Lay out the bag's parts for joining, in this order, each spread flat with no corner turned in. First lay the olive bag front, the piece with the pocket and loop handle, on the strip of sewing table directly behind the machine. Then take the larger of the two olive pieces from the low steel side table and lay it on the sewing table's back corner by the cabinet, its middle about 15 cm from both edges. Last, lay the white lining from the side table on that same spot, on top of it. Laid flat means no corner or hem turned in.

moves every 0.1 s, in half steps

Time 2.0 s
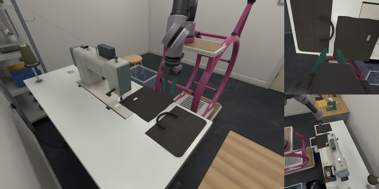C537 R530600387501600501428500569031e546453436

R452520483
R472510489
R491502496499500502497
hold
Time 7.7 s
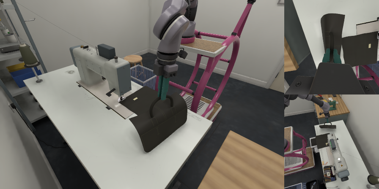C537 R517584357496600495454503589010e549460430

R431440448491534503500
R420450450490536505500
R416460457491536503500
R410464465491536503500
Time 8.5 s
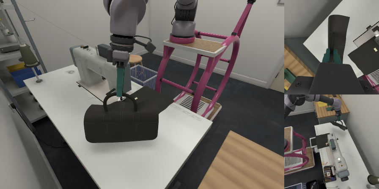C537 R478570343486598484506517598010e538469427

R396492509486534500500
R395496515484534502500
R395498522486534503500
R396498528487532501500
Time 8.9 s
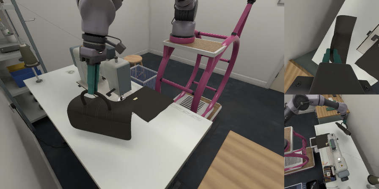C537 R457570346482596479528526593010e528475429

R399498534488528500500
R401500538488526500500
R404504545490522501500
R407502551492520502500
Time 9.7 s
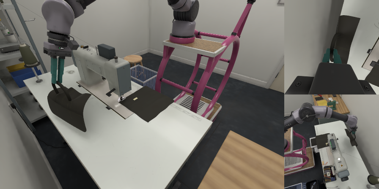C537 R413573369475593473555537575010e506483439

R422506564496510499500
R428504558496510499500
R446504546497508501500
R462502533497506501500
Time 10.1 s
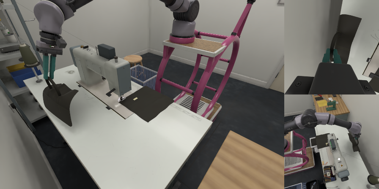C537 R399575380474592472560539570010e496488446

R482498517
hold
hold
hold
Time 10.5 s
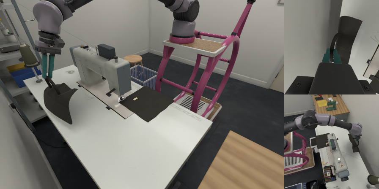C537 R397575382473592472561539569010e494489448

hold
R503496499
hold
hold
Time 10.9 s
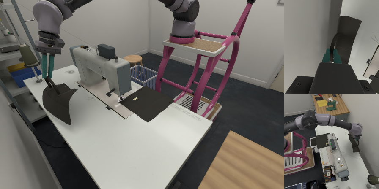C537 R397575381473592472561539569010e494489448

hold
hold
hold
hold
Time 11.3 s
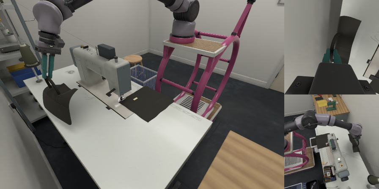C537 R397575381473592472561539569010e494489448

hold
hold
hold
hold
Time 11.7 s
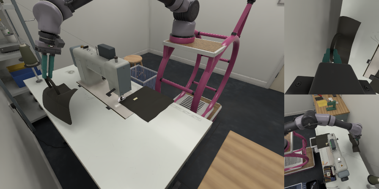C537 R397575381473592472561539569010e494489448

hold
hold
hold
hold
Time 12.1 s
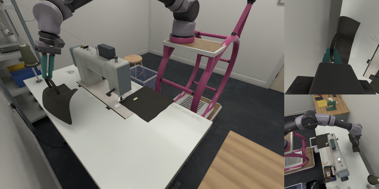C537 R397575381473592472561539569010e494489448

hold
hold
hold
hold
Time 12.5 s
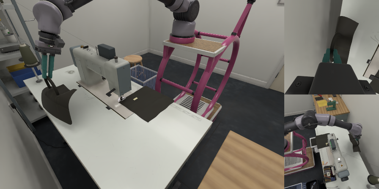C537 R397575381473592472561539569010e494489448

hold
hold
hold
hold
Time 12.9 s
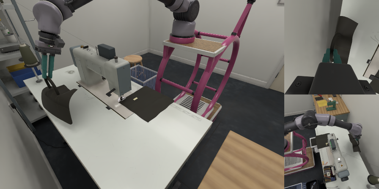C537 R397575381473592472561539569010e494489448

hold
hold
hold
hold
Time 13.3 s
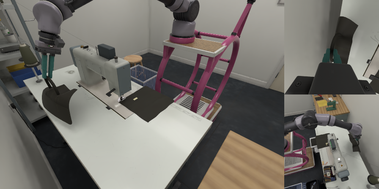C537 R397575381473592472561539569010e494489448

hold
hold
hold
hold
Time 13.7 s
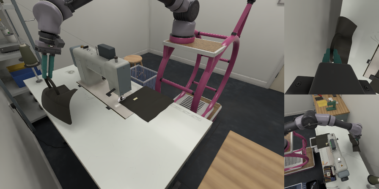C537 R397575381473592472561539569010e494489448

hold
hold
hold
hold
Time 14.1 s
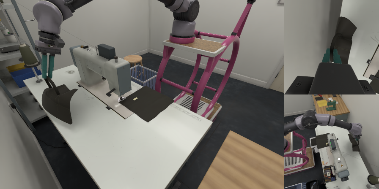C537 R397575381473592472561539569010e494489448

hold
hold
hold
hold
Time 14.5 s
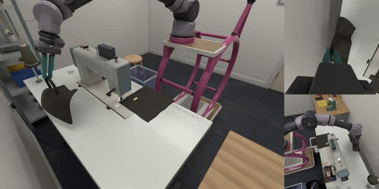C537 R397575381473592472561539569010e494489448

hold
hold
hold
hold
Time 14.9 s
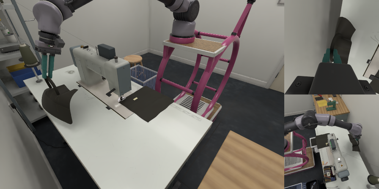C537 R397575381473592472561539569010e494489448

hold
hold
hold
hold
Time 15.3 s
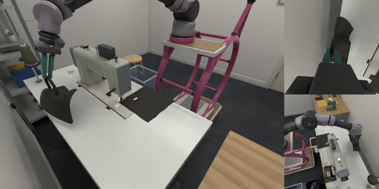C537 R397575381473592472561539569010e494489448

hold
hold
hold
hold
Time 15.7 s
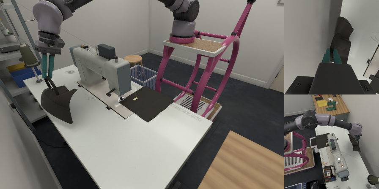C537 R397575381473592472561539569010e494489448

hold
hold
hold
hold
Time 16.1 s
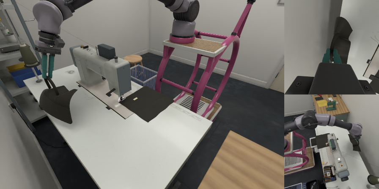C537 R397575381473592472561539569010e494489448

hold
hold
hold
hold
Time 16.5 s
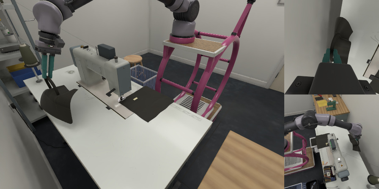C537 R397575381473592472561539569010e494489448

hold
hold
hold
hold
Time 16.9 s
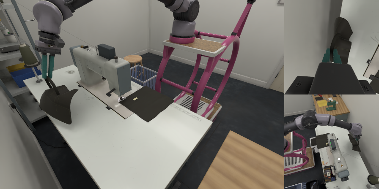C537 R397575381473592472561539569010e494489448

hold
hold
hold
hold
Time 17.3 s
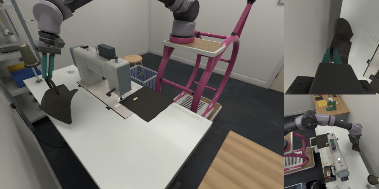C537 R397575381473592472561539569010e494489448

hold
R507518504501500498500
R512544510505500496500
R522564521507500493500
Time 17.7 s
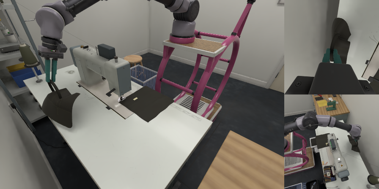C537 R398582383475593474562536570010e494492447

R532568531510500492500
R545564544511500490500
R554554552513500487500
R555544555513500487500
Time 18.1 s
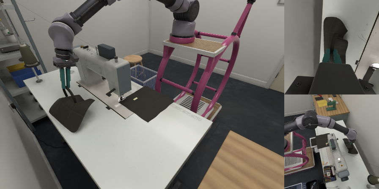C537 R408596393483597482564525572010e495491446

R552544553513500487500
R548542551512500489500
R544540546512500489500
R536538536511500490500
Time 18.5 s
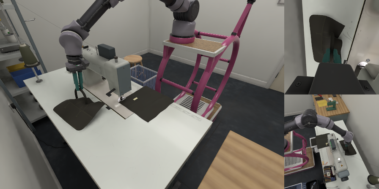C537 R418605403491599491566513574010e496489446

R527540527510500492500
R516540515506500494500
R507536504
R500534500501500498500
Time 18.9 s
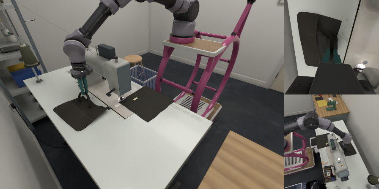C537 R420615406495600494566508575010e495494445

R499530497
R501518498
hold
hold
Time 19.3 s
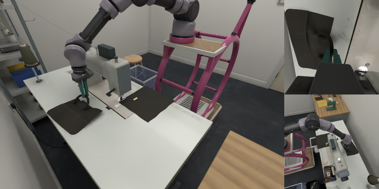C537 R420618406495600495566507575010e494498444

hold
hold
hold
R501496498
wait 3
R512506496503498499500
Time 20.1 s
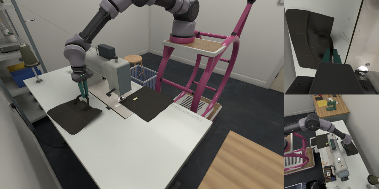C537 R420618405495600495566507575010e494498444

R523514491505498496500
R527518489505498496500
R525518488505496496500
R525516488505496496500
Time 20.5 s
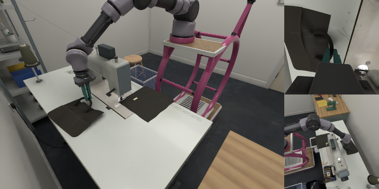C537 R425622403498600498565502576010e496502441

R523514491505498496500
R515508495501498498500
hold
hold
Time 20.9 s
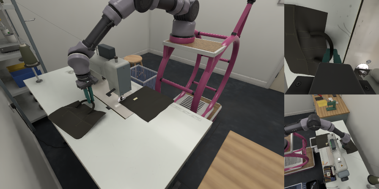C537 R428625402500600500564500577010e496504440

hold
hold
R492498509500504500500
R484498518500506500500
R479496525499508502500
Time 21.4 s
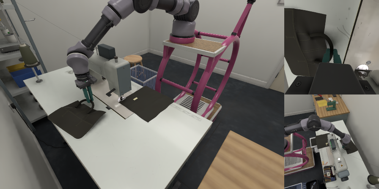C537 R426625404500600500565500576010e495504441

R479496525499508502500
R480496523499508502500
R485498519499508502500
R492496512
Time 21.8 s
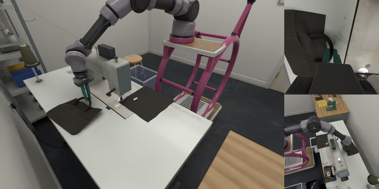C537 R421625408499600499570501571010e493504443

hold
R502496501
hold
hold
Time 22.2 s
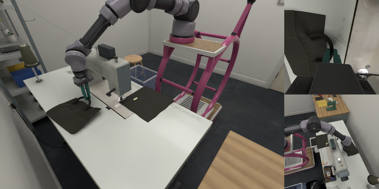C537 R421625409499600499570502571010e493504443

hold
hold
R502496501500500500523
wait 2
R503498499
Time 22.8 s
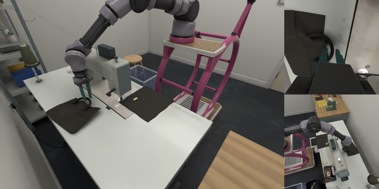C537 R421625409499600499570501571033e493504444

hold
hold
R500494500
R501476498
R499456497499498502500
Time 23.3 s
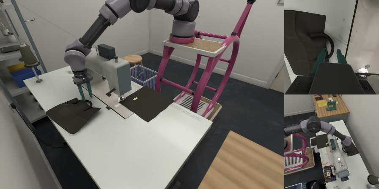C537 R421624409499600499570501571033e493503444

R493434488498494503500
R490422479496488507500
R486420470492482509500
R486430467491478511500
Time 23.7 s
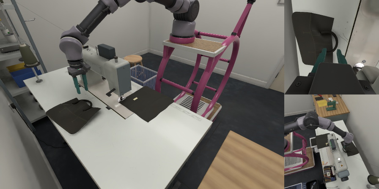C537 R418608404495600495564507577033e495493445

R486446474492482509500
R490462482496488507500
R495480490498492503500
hold
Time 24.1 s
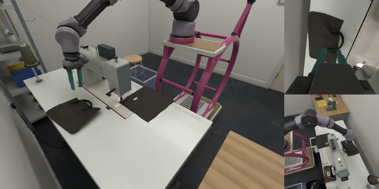C537 R416600400491599490554513583033e496489446

R502496501
hold
R500498500499502502494
R488508497496502502500
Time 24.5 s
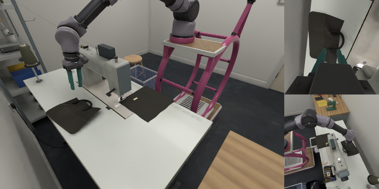C537 R415600400490599489555515582033e496488446

R473520494494502506482
R455536492489504510500
R442544486485506512492
R437550487485506512500
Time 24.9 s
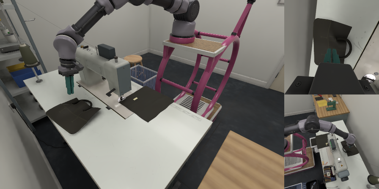C537 R404609397483597482556525579004e491498448

R439548484485506512495
R453544488488506511500
R469542492493504507500
R484536495
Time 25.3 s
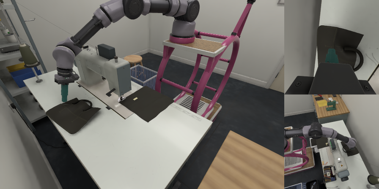C537 R395618395477594476557533575000e485512451

R492530497
R497514498
R500502500499500502500
R503496499
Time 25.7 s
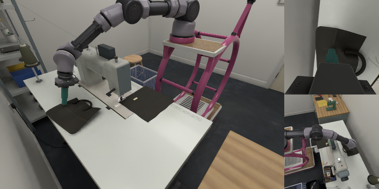C537 R394623395477594476557534575000e484518451

hold
R503498499
R503506499
R502516501
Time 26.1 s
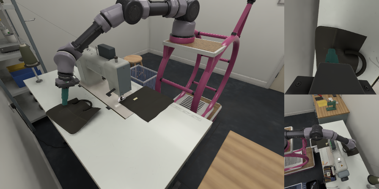C537 R394624395477594476557534575000e484518451

R502522501
R502522501
R503522499
R503520499
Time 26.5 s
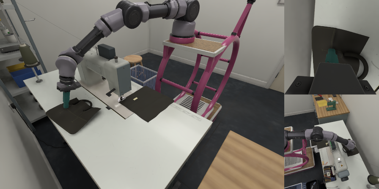C537 R394630395477594476557534575000e484523451

R502512501
hold
hold
R503496499
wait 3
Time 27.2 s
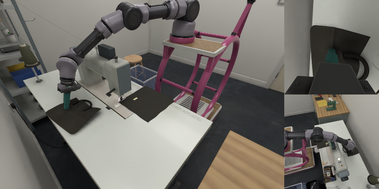C537 R394631395476594475557534575000e484525451

R504478501
R512456500500498500500
R524436496503494499500
R537432491506490499500
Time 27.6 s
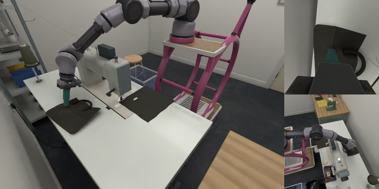C537 R396623395477594476556533576000e485515450

R551444483509482497500
R565462478515474495500
R568472473518470495500
R568474473518470495500
